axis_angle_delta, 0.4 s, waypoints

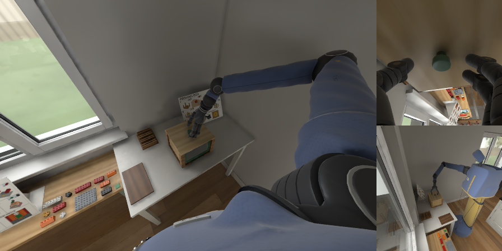R 669 -285 228, 9 41 -91, -97 24 1, 85, tips 0 -55 177, 15 53 178, -15 53 179. Base. Head -23 47. Camera 130 -41 915, 62 -27 -74, -40 -92 0

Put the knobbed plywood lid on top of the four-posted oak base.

position: -0.8 -2.7 6.3; rotation: -0.21 0.22 0.95 0.1; gripper: 8.6; thumb: 0.0 0.0 0.0; index: 0.0 0.0 0.0; middle: 0.0 0.0 0.0
base: 0.0 0.0 0.0
head: 0.2 -0.1
